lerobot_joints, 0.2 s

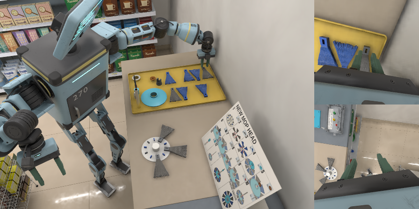R joints 134 73 -87 111 -90 104 -121, 437 -423 356, 32 -14 -94, -39 -92 0, 60. L joints 101 74 -109 45 -73 72 104, 390 740 44, 0 -1 -100, 70 71 -1, 26. Torso joints 478. Base. Camera 966 -489 1073, -44 53 -73, 80 60 -5
{"right_j1.pos": 134.2, "right_j2.pos": 72.7, "right_j3.pos": -87.2, "right_j4.pos": 110.9, "right_j5.pos": -89.8, "right_j6.pos": 104.5, "right_j7.pos": -121.0, "right_grip.pos": 55, "left_j1.pos": 101.2, "left_j2.pos": 74.1, "left_j3.pos": -108.8, "left_j4.pos": 45.2, "left_j5.pos": -73.1, "left_j6.pos": 72.5, "left_j7.pos": 104.1, "left_grip.pos": 24, "t1.pos": 478.0, "forward.pos": 0.0, "left.pos": 0.0, "turn_left.pos": 0.0}

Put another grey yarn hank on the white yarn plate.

{"right_j1.pos": 134.1, "right_j2.pos": 72.6, "right_j3.pos": -87.3, "right_j4.pos": 110.8, "right_j5.pos": -89.8, "right_j6.pos": 104.4, "right_j7.pos": -121.0, "right_grip.pos": 55, "left_j1.pos": 101.3, "left_j2.pos": 74.2, "left_j3.pos": -108.8, "left_j4.pos": 45.4, "left_j5.pos": -73.2, "left_j6.pos": 72.3, "left_j7.pos": 104.1, "left_grip.pos": 24, "t1.pos": 478.0, "forward.pos": -0.2, "left.pos": 0.0, "turn_left.pos": 0.0}
